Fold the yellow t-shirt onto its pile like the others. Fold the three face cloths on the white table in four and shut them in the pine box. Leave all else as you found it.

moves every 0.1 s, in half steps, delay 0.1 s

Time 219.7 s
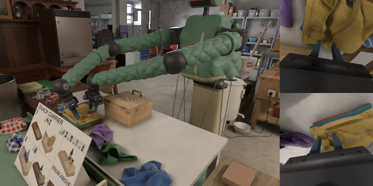C520 R408637506526595518439502579036e455542601 L426638531487598517419480555035e546542478

R502512502 L504512500
hold
hold
hold
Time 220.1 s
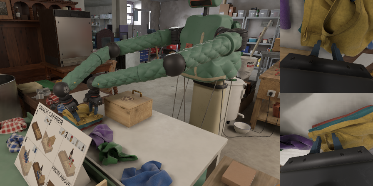C520 R408641506526595518439502579036e455544600 L426641532487598517419480555035e546545479

hold
hold
R504496500500500500497 L502498500500500500497
hold
hold
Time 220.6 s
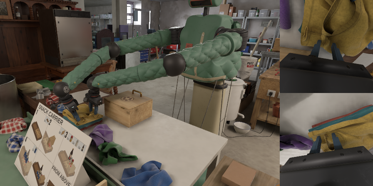C520 R408641506526595518439502579036e455544600 L426641532487598517419480555035e546545479

R504496502500500500497 L504494500500500502497
hold
R504496500500500500497 L502496500500500500497
hold
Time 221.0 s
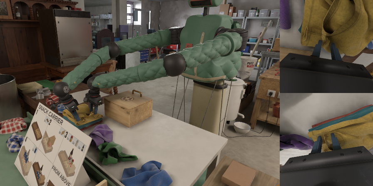C520 R408641506526595518439502579030e455544600 L426641532487598517419480555030e546545479

R504496502500500500497 L504496500500500500497
L504496500
R504496500500500502497 L502496500500500500497
hold
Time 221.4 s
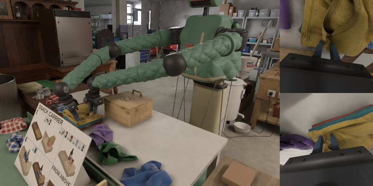C520 R408641506526595518439502579024e455544601 L426641531487598517419480555024e546545479

R504496502500500500497 L504496500500500500497
hold
R502496500500500500497 L504496500498500500497
hold
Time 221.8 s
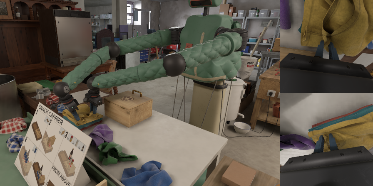C520 R408641506526595518439502579018e455544601 L426641532487598517419480555018e546545479

R504496502500500500497 L502496500500500502497
hold
R504496500500500500497 L504496500500500500497
R504496500
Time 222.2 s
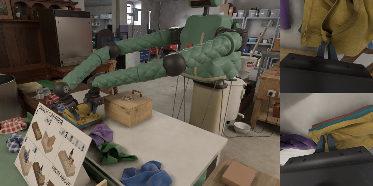C520 R408641506526595518438502579012e455544601 L426641531487598517419480555012e546545479

R504496502500500502497 L502496500500500500497
hold
hold
R504498500500500500497
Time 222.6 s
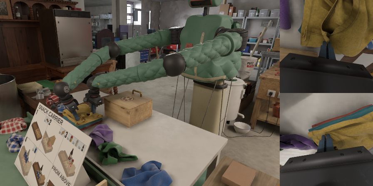C520 R408640506526595518438501579004e455544601 L426641531487598517419480555004e546545479

L504496500
hold
R502494502500500500507
hold
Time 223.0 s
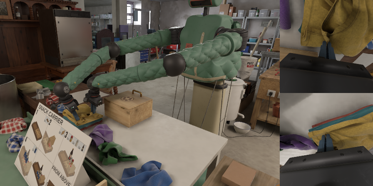C520 R408641506526595518438502579003e455544601 L426641531487598517419480555004e546545479

hold
R504498500
hold
hold
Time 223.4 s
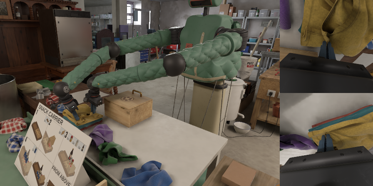C520 R408641506526595518438502579003e455544601 L426641532487598517419480555004e546545479

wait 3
R506494500 L504496500
hold
L504494500
hold
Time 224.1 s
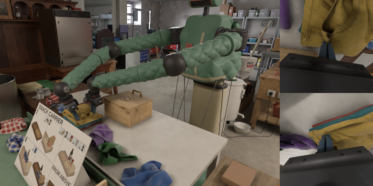C520 R408640506526595518439502579003e455544601 L426641532487598517419480555004e546545479

hold
R504496500500500500490
hold
hold
hold
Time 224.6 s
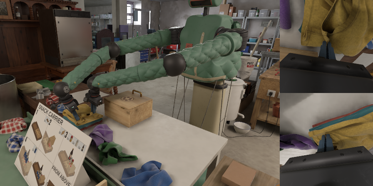C520 R408640506526595518439502579003e455544600 L426641532487598517419480555004e546545479

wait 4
R500478502500502500500 L502478502502502506500
R496460504500504500500 L500460506504502510500e502496496
R496452504500504500500 L500452506504502512500
R498454504500504500500 L500452506504502512500
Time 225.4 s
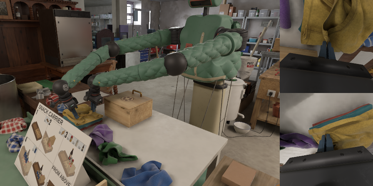C520 R407637506527595518440502580003e454542602 L426637532484597518421476556003e547542476

R494454506 L496454508504502510500
R490456508500502498500 L494456510504502510500
R486460512500502498500 L492460512504502510500
R486460512500502500500 L490460514504502508500e490502512
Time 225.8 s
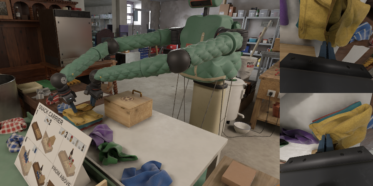C520 R406627507528595517442502581003e453538605 L425628534476595521424468556003e550539473

R486458512500502500500 L488460518504502508500
R486458514500502500500 L490460518504500508500
R486460514500502500500 L492460514504500508500
R486458512500502500500 L490460514504502508500
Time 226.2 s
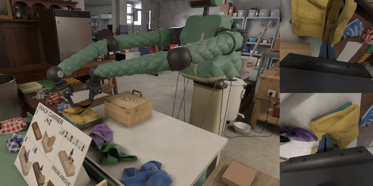C520 R402619510528595516443503582003e451533608 L422620537471593524426462556003e550536472

R486458514e509496472 L488460516504502508500
R484460514500502500500e511494472 L488462518504502508500
R484460514 L488462520502502508500
R482460516502502500500 L486464520502502506500
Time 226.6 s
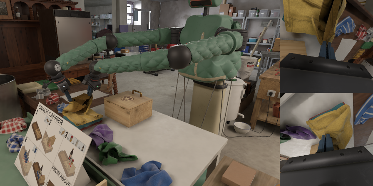C520 R398611513529595516444503583003e450529610 L419612541466590527429456556003e550534472

R482462518502502502500 L486464518e481502526
R484464516 L488468516502500504500e480502524
R492476510500502500500 L492476512
hold
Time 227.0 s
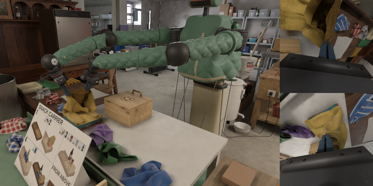C520 R393604517528595516445502583003e449525612 L415605545463588529431453556003e548531474

R504496500
hold
hold
hold
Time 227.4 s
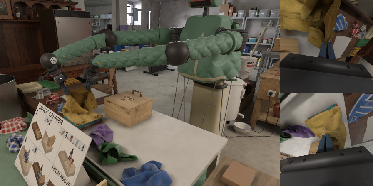C520 R393603517529594516445503584003e449525612 L414604545463588529431453555003e548531474

hold
hold
hold
hold
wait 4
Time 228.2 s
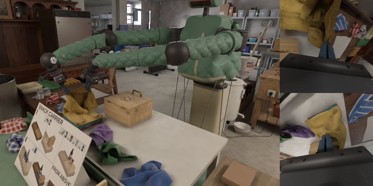C520 R393603517529594516445503584003e449525612 L414604545463588529431453556003e548531474

hold
R502494498 L498494492492510506500
R498494496 L490490484486518510500
R498494496 L486488482484520512500
R498494498 L486488480482520514500
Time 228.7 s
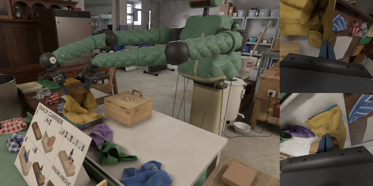C520 R392603516529594516446503584003e449525611 L412604543461588526439454564003e547530474

R498494496 L486490478480520514500
R496496492 L484490478480520512500
R494498490 L484494478482520512500e484504522
R496498490 L483496474480520512500e486508520
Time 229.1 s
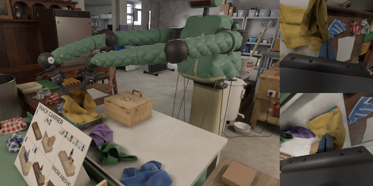C520 R390603515529594516445503584003e450525608 L408603539456587520454459579003e547528475

R494498492 L483494472478520512500e486512520
R496500492 L486496478482518510500e486520520
R500494494 L490494484488510508500e488516518
Le490520516
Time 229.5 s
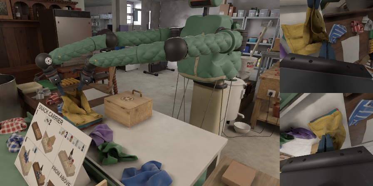C520 R388603512529594516446503584003e452526603 L404602533451586515469467589003e546526476

hold
hold
R504496502
L504496500
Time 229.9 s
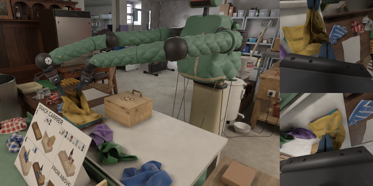C520 R388603513529594516445503584003e452526603 L404603533451586514470468590003e546526476

hold
hold
hold
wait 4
R498488508 L498488508504500500500
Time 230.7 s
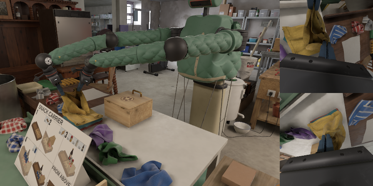C520 R388603513529594516445503584003e452527603 L404603533451586514470468590003e546526476

R490478516502502502500 L490482518508498498500
R486472520502504502500 L488480522508496498500
R486472522 L488478524508496498500
R488474522500504500500 L490478522508498500500
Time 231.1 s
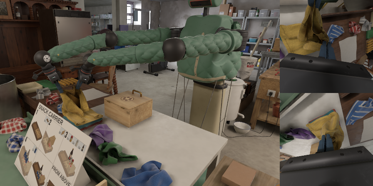C520 R385599516528595516447502585003e452525604 L401600537452586518468464587003e544527478

R488476520502504502500 L488480522508498500500
R486484520 L484486522508496502500e477522538
R484492524504502504500 L483492526508496502500
R483496528504504504500 L483494526508498504500
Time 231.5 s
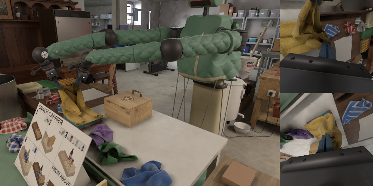C520 R381596520528595516449500586003e451523606 L398597542451585522466458584003e542528482

R483496528504504504500 L483496526508498504500
R485494526504504504500 L483496528508498504500
R485494526506504506500 L483496528508498504500
R483494528 L483494526508496504500
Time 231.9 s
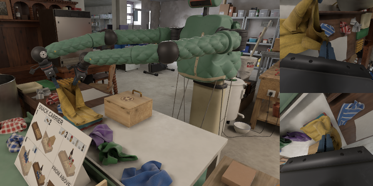C520 R376596526526595518451496587003e451523607 L393597548449582526466453581003e539531487

R487494526504502504500 L484494524508496504500
R494496516 L492496516
R502496506 L500496504e485520530
Le488512524
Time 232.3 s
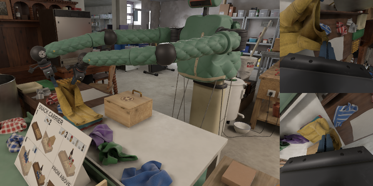C520 R372596530524595520452493588003e450522608 L389597552448580529465449578003e537534491

hold
hold
hold
hold
hold
